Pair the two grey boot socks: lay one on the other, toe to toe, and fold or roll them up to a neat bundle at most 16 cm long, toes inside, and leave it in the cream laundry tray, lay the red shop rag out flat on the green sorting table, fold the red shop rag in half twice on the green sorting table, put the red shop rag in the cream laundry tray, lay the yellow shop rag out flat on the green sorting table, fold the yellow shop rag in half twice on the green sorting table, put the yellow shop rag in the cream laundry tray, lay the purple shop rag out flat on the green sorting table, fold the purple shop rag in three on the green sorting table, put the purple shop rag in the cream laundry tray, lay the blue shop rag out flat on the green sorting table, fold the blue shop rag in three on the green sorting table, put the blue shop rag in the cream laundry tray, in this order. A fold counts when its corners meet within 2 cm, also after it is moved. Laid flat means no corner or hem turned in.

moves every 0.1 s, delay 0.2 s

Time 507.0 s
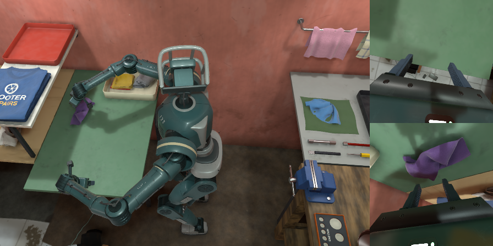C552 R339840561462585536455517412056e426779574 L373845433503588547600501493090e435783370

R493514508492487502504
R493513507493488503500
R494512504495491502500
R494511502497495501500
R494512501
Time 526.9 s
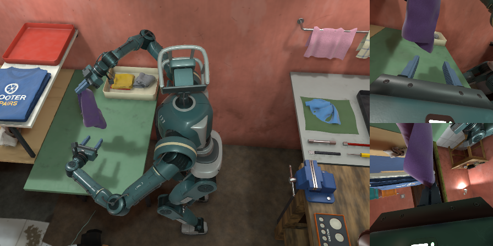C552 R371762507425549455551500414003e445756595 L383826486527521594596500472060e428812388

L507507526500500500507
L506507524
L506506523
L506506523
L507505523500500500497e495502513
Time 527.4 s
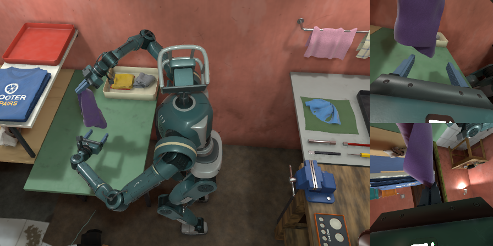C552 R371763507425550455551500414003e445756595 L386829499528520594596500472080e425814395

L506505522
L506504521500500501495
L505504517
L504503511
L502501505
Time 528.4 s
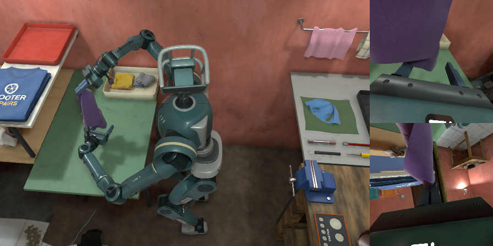C552 R371763507425549455551500414003e445756595 L390833514528521594596500472075e423817404

hold
L500500500500500500490
hold
hold
hold
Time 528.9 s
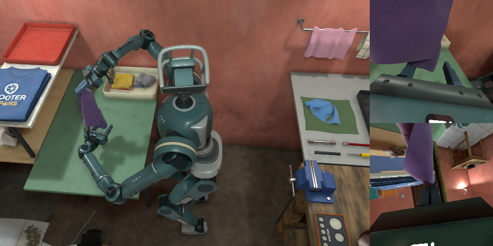C552 R371763507425549455551500414003e445756595 L390833514528521594596500472057e423817404

L500500500500500500491
hold
hold
hold
L500500500500500500490
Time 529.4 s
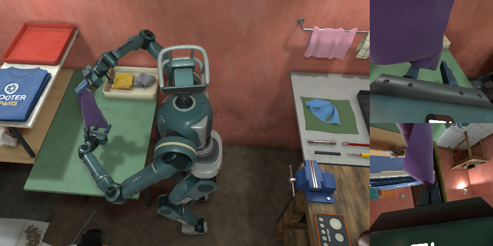C552 R371763507425549455551500414003e445756595 L390833514528521594596500472047e423817404

hold
hold
hold
L500500500500500500491
hold
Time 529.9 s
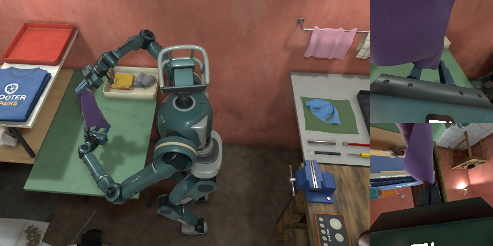C552 R371763507425549455551500414003e445756595 L390833514528521594596500472037e423817404

L500500500500500500490
hold
hold
hold
L500500500500500500491
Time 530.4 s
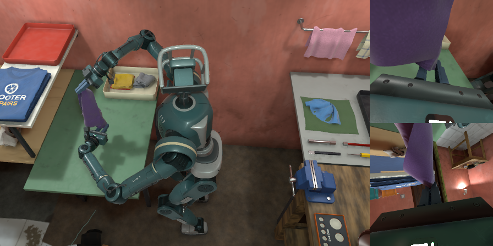C552 R371763507425549455551500414003e445756595 L390833514528521594596500472018e423817404

hold
hold
hold
L500500500500500500495
hold
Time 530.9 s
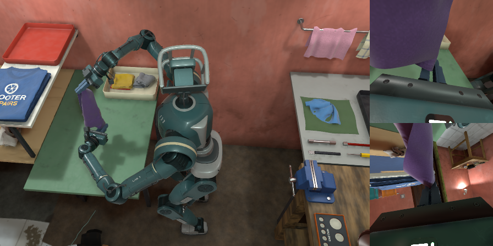C552 R371763507425549455551500414003e445756595 L390833514528521594596500472008e423817404

hold
hold
hold
hold
hold
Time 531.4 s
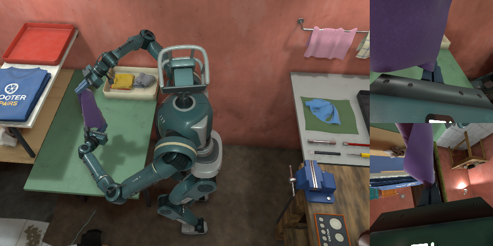C552 R371763507425549455551500414003e445756595 L390833514528521594596500472002e423817404

hold
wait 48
R502509509498500497500 L499496497498497493500
R504517518495500495500 L499491494497495486500
R505521523493499495500 L498489492497494484500
R505520522492499495500e519515519 L499489493497494484500
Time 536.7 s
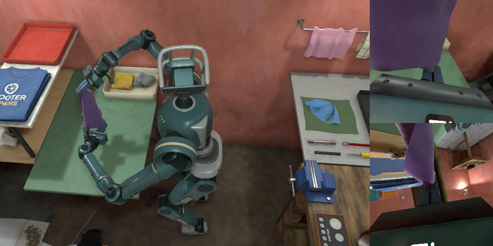C552 R371765510427551455551497414003e446757596 L390832513526520594596493474002e423816403

R505520521493499494500 L499490492497494484500e503497489
R505518520493500494500 L499490493497494484500e503497490
R505519519493500494500 L498490493497494484500
R504518518493499495500 L498488493497494484500
R504517518493499495500 L499489492497494484500
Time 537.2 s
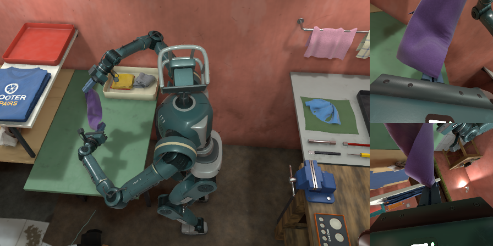C552 R373775521432551447551480416003e455766606 L390826509522518596592464486002e424814397

R504516518493500494500 L499489492497494484500e503497490
R504515517494500494500 L499489493497495484500e503497491
R503514516494499495500 L499490493497494483500
R503514516493499495500 L499489493497494484500
R504514515493499495500 L499489493497494484500
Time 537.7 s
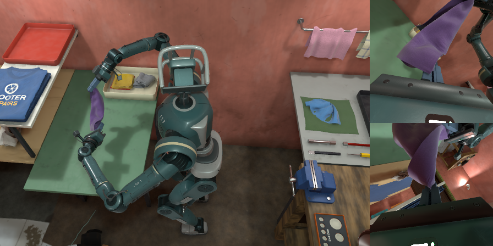C552 R376784531438551440549465420003e464773611 L389820505516518597578438498002e425811392

R503513514493500494500 L498488492497494484500e503494491
R503511513493500494500 L499489492497494484500e503494491
R503510512493499495500 L499489493497494484500
R502510512493499495500 L499489493497494484500
R502509511493499495500e505513502 L499488493497494484500e501492494
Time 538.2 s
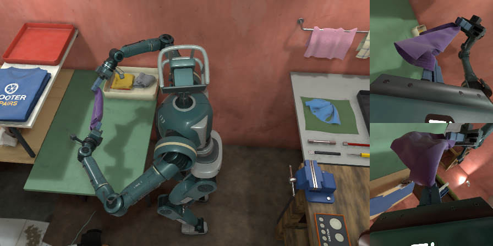C552 R377791539443548433545451426003e470778614 L388814501511519598556418510002e427806386

R502508510493499494500e503521501 L499489493497494484500e501485491
R502508509493500494500e501526499 L500489493497494483500e501484491
R501507509493500495500e500527498 L499488492497494483500e502488492
R501506509493500495500e500524497 L499488493497494484500e502490493
R501505509493500494506e500519497 L499488493497494484500
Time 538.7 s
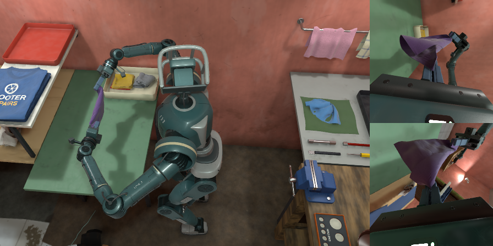C552 R378796544449545427540437433003e472786615 L388808497506522597527406519002e427799382

R501504508492501491500e500511498 L499488493498494484500
R500503507492503489512 L500489493499494484500
R500502506492504487500 L499489492500494484500
R500502506493504487507 L499488493500493484500e505496493
R501502505493504487500 L499487493500493484500
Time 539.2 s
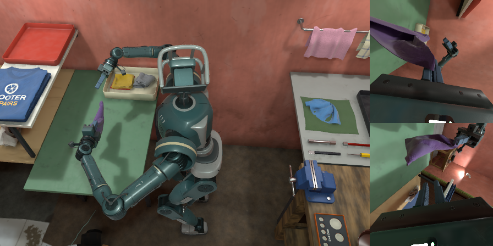C552 R378798549453542422528423442015e473794614 L388802493502524597496403524002e429793378

R501502505492504487507 L500488493500493484500
R500502504492504487500 L500488493500493484500
R500502504492504487506 L499488493500493484500
R500502502492504487500 L499488493501494484500
R500503502493504487503 L499488493501494484500
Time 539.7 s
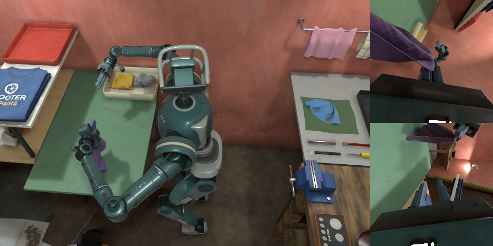C552 R379799551458542419504412453033e472794614 L387796489496524597465409521002e431788374

R500504500494504486500 L499489493501494486500
R500504500494504485503 L500489493501495488500e504495496
R501504499494504484500 L500490493501496489500e504497496
R501504499494504484503 L500490494501496489500e504495496
R501505498494504484500 L499489493501495489500e505496495
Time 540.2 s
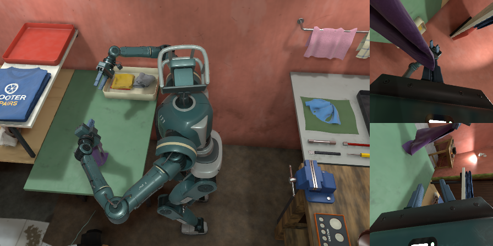C552 R379801552462542417477409465041e471795613 L387790486492523597440421514002e434783371

R501506497494504484503 L499489493502495489500e505498495
R501507497494504484500 L499490493502495489500e505497495
R502506497494504485503 L499489493501495489500e505494495
R502507496494504485500 L500489493501495489500e505493495
R502508495494504484500e498500499 L500490494502496488500e505492496
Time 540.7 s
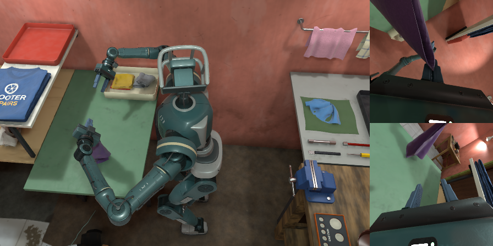C552 R379804550469542415448417478050e468795612 L387784482488523597424435506002e437782368

R502509494495504484500e496500499 L499491494502496488500e504492496
R502508494494504484506 L499490493501495489500
R503507493494504484500 L500489493501495489500
R503509493494504484500 L500490493502495489500
R503510492494504484500 L499491493502495489500
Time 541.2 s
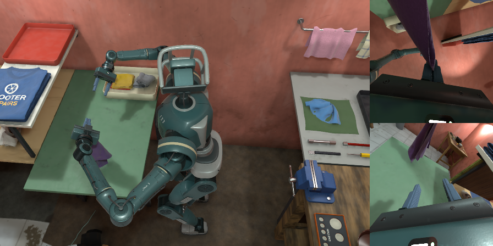C552 R380808548474541412425434491056e467795612 L387779478485523596412452498002e439777366

R503510492494504485505 L499491493501495489500
R503510491494504485500 L500490494501496489500
R503511490494503484503 L500491494501496489500
R503511489494503484500 L499491493501495489500
R503511489494504484503 L499491493502495489500
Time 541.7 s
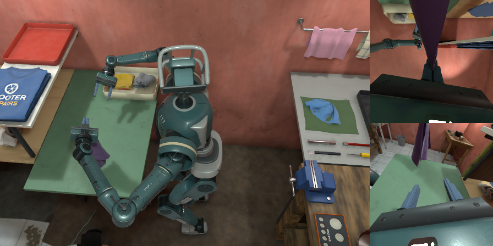C552 R382814543479538410409459503064e466797611 L386774475482524595405471489002e442773364

R504511488494504484500e499502499 L500491494502495489500
R504512487494504484503 L500492494501496488500
R503512487494504484500 L499491493501496488500
R504512487494503485500 L499492493501496489500
R502507491496502491500 L499495496501497494500
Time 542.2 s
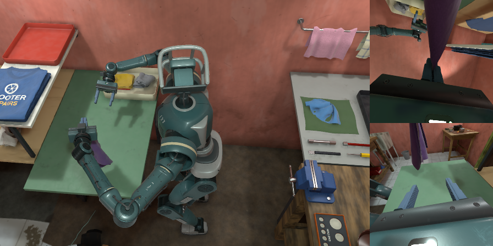C552 R384820537484533407402488513070e465799609 L386769471479525594402492480002e445770363

R501503497499501497500
hold
hold
hold
hold
